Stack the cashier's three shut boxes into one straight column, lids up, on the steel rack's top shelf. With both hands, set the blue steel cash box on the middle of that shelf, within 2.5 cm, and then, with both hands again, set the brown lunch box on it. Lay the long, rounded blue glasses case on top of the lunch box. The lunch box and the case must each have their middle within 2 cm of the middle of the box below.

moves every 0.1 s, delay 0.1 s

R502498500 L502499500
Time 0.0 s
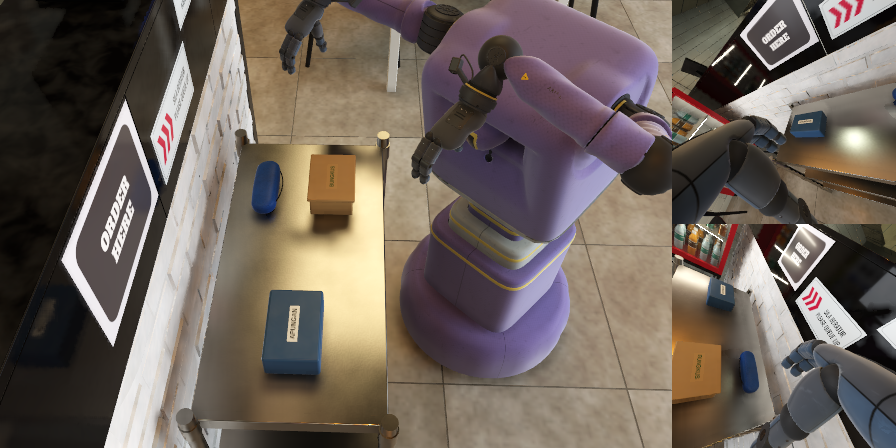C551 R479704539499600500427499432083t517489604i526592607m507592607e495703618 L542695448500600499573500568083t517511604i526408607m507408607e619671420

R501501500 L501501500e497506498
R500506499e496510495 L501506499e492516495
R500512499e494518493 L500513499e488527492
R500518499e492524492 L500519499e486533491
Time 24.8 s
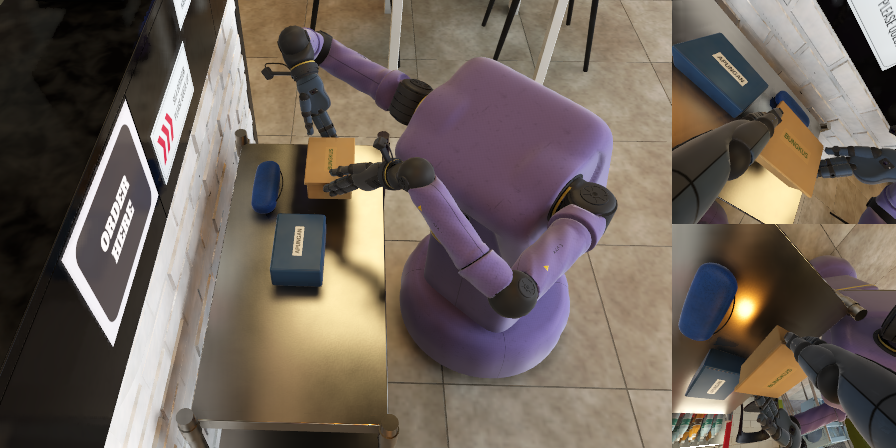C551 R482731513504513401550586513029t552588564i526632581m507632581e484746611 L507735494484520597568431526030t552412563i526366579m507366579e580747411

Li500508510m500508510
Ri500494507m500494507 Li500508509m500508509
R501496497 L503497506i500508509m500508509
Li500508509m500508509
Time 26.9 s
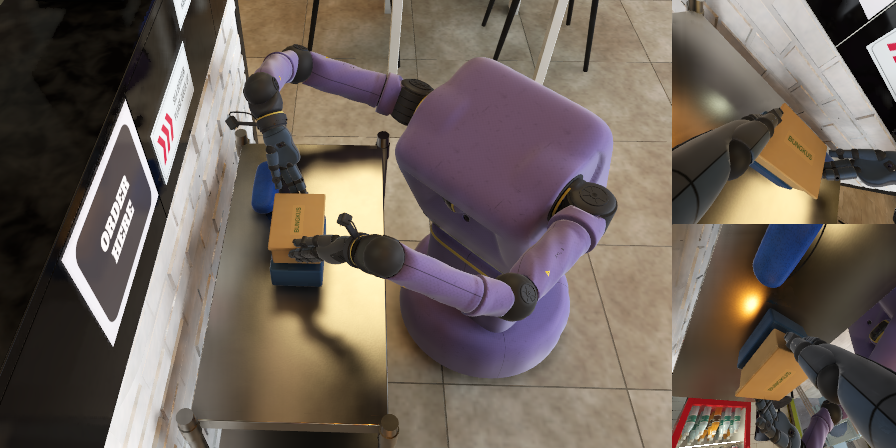C551 R465732468499515401551585513026t552588564i526629585m507629585e471732573 L489736446487521597569432524025t552412563i526371586m507371586e580749411

L504501510
Li500509509m500509509
Li500509509m500509509
hold
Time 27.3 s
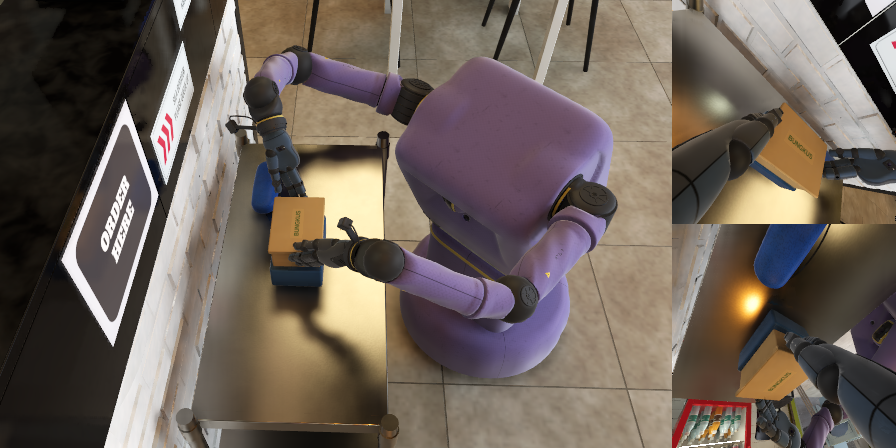C551 R465733467499515401551585512025t552588564i526628586m507629586e471733574 L490738445487521597570433524025t552412563i526371585m507371585e580750410

Ri500492508 L503499509
R501497499m500492508 L503498503i500508508m500508508
R501497504 L504497497
R501495510i500494506m500494506e501502512 L503495492i500506507m500506507
R503492512497501501500i500497503m500497504e502499511 L502493490i500505505m500505505e496492505
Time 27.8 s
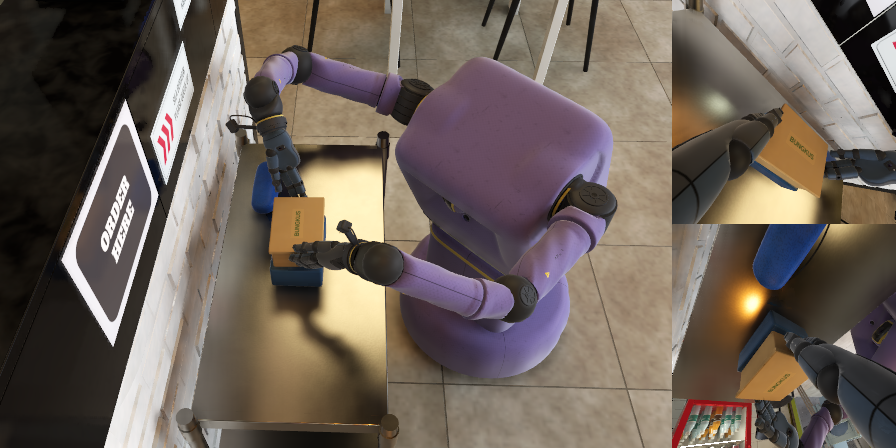C551 R465734469499514401551585511023t552588564i526626589m507626589e471734575 L490738444488520597570432522022t552412563i526374588m507374588e580750411

R506486506500496505500i500504496m500498503 L502492494i500504504m500498498
R510480497504491509500i500507493m500505495 L503491497i500500499m500494493
R513475490507485513500t500501499m500505494 L502488499i500495495m500493492
R514473489509482516500t499500500m500504496 L502483499i500494493m500494493
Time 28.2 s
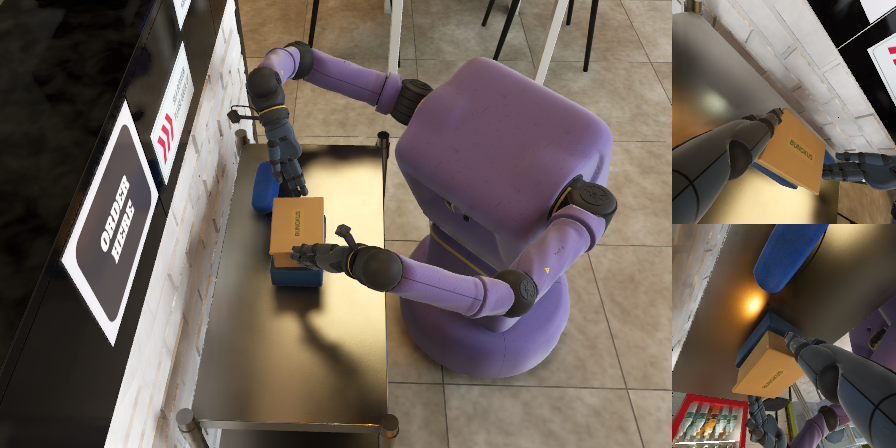C551 R468728470506516402542589517023t552588564i526627589m507627589e472728572 L490735441491518598570431519021t552412563i526375590m507375590e579746412

R512477492510480518500t499500500i500502497m500502497 L503478500t499500501
R508484497510480518500t499500500i500499500 L505477498
R503493502510480517500i500499501m500501499 L509480494
R500500505510481517500t498502500 L514485489t501500500
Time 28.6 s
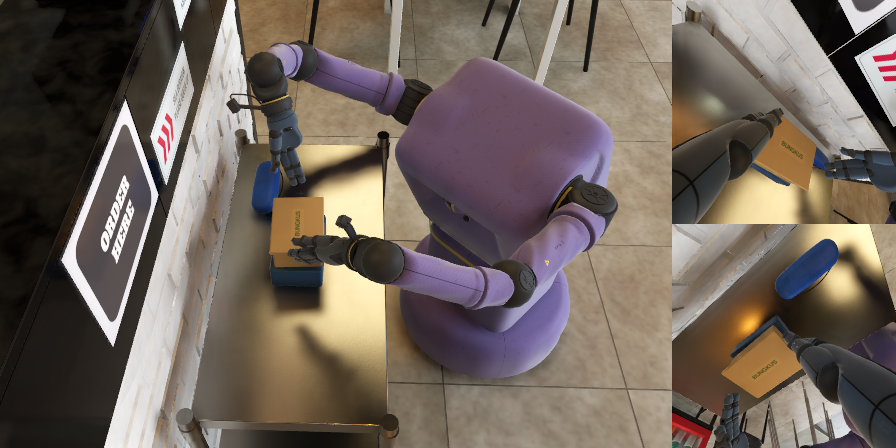C551 R472721468525533409514592537027t553587564i526629585m507629585e474721561 L490727440491518598570431519026t551412564i526371585m507371585e578741414

R498504508511481518500i500501499 L517489486
R499506509511480518500t499501500 L518492486t499499499
R500507510510480517500 L519494486
R501510511510480517500e504494495 L519495485
